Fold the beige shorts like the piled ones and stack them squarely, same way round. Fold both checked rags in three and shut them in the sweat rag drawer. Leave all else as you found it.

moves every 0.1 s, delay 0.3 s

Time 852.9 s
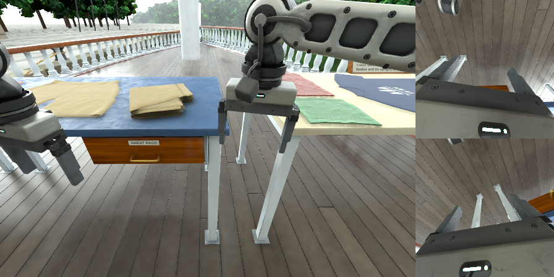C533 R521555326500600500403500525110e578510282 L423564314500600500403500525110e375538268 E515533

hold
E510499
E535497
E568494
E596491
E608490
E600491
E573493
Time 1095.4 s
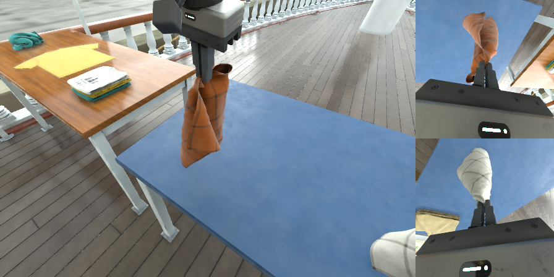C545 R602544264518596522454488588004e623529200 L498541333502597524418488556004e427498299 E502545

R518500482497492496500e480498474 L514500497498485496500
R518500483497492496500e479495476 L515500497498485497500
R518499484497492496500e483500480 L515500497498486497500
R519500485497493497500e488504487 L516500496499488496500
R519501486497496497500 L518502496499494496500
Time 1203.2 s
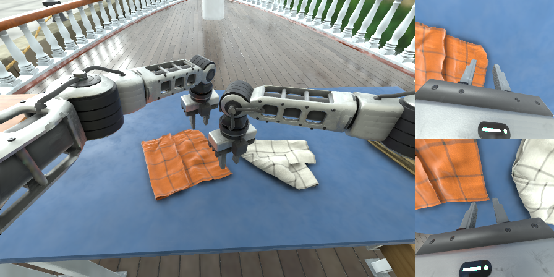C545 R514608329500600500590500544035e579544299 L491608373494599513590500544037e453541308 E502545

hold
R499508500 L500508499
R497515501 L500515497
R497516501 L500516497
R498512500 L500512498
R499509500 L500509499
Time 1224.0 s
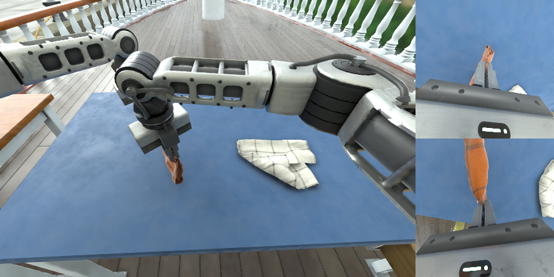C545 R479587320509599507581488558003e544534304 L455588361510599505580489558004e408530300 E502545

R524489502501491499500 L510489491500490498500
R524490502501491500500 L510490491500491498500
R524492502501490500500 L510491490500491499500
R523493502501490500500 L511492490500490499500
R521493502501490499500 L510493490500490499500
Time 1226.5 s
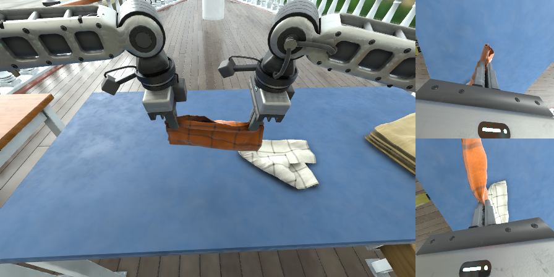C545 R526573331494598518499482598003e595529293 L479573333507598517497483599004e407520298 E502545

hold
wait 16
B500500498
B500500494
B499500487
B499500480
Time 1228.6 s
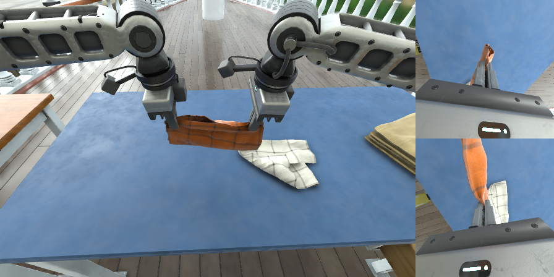C545 R526573331494598518499482598003e594529293 L479573333507598517497483599004e407520298 E502545

R501499500 L501500500 B499500473
B499500466
R501500500 B498500460
B498500455
B498500450
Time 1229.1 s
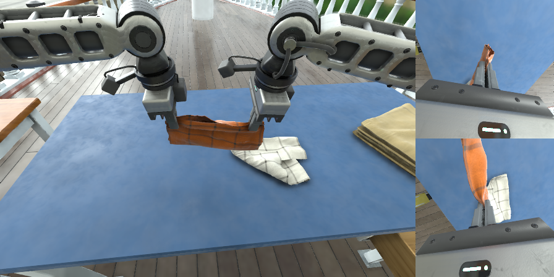C545 R526572331494598518499482598003e595529293 L479573333507598517497483599004e407520299 E502545

B497500444
L501500500 B497500439
Le501496500 B497500435
B497500431
L500500500500501500500 B497501428
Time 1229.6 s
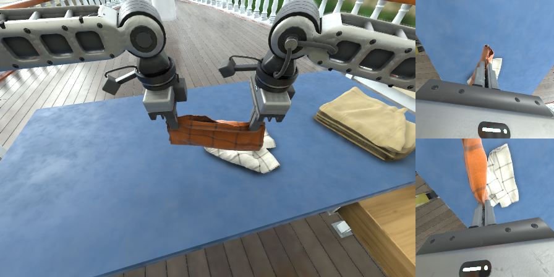C545 R526573331494598518499482598003e595529293 L479573333507598517497483599004e407520298 E502545

R501500499 B497501425
B497500422
B496500420
B496500418
B496500417
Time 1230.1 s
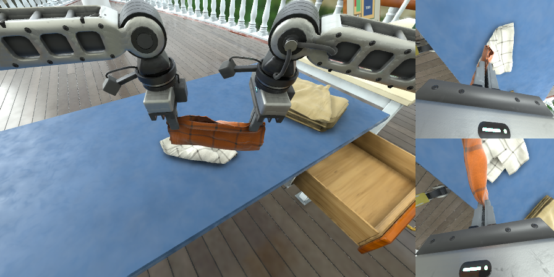C545 R526573331494598518499482598003e595529293 L479573333507598517497483599004e408519299 E502545

B497500417
B497501418
B496501418
B496500419
B496500421
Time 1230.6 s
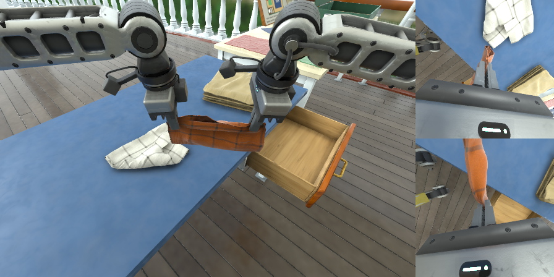C545 R526573331494598518499482598003e595529293 L479573333507598517497483599004e408519299 E502545

B497500424
B497500427
B497500430
B497500433
B497500438
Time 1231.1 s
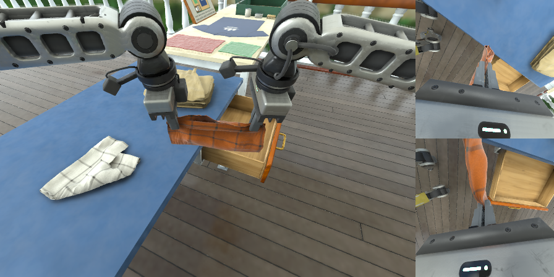C545 R526573331494598518499482598003e595529293 L479573333507598517498483599004e408519299 E502545

B497500443
B498501448
R499500500 B498501453
L499500500 B498500458
B499500464
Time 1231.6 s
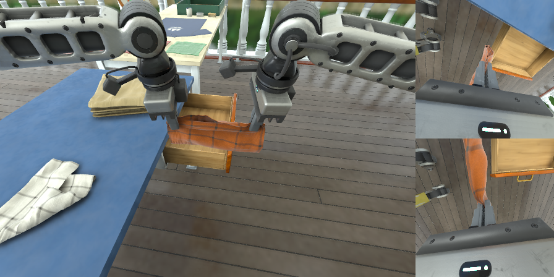C545 R526573331494598518499482598003e595529293 L479573333507598517497483599004e408519299 E502545

B499500471
B499500478
B499500484
R499500500 L499500500 B500500491
R499500501 B501500497
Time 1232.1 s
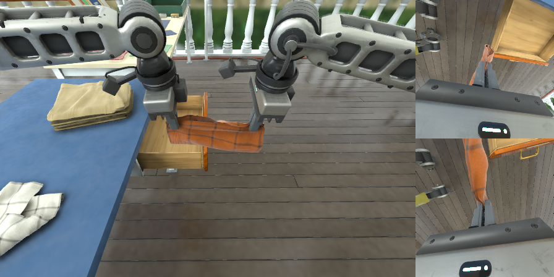C545 R526573331494598518499482598003e595529293 L479573333507598517497483599004e407519298 E502545

L499500500 B508500500
B519500500
B532500500
B542500500
B551500500
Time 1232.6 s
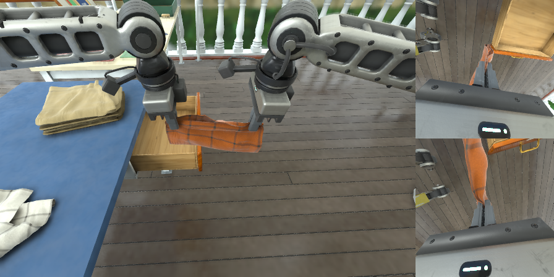C545 R526573332494598518499482598003e595529294 L479573333507598517498483599004e407519299 E502545

B557500500
B561500500
B563500500
B563500500
B560500501
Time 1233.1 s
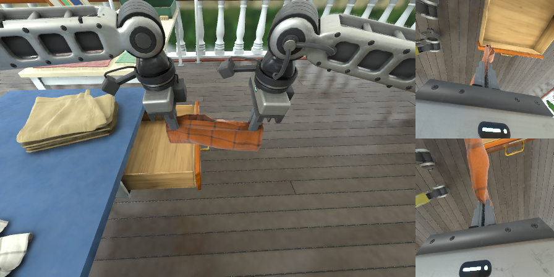C545 R526573332494598518499482598003e595529293 L479573333507598517497483599004e407519299 E502545

B554500501
B547500500
B538500500
B527500500
B515500500
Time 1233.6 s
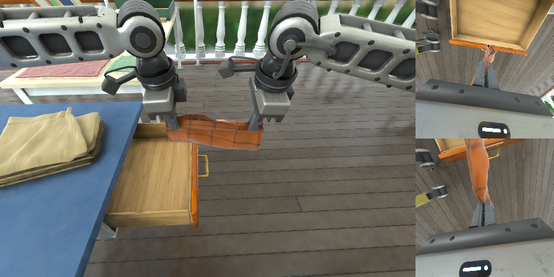C545 R526573331494598517499482598003e595529293 L479573333507598517497484599004e407519298 E502545

B505500502
B501500511
B503500525
B506500539
R499500501 L498501501 B509500551
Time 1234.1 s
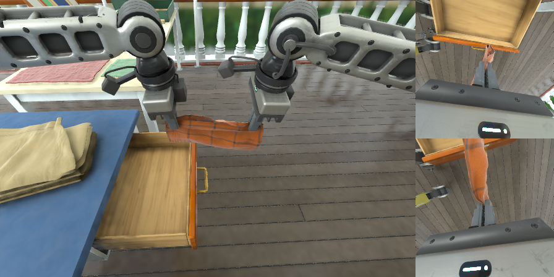C545 R526573331494598517499482598003e594529293 L479573333507598517498484599004e407519298 E502545

R499500500 L499500500500499500500 B511500560
R499500500 L499500500 B512501567
B512501571
R499500500 B512501571
R499500500500499500500 B512501568
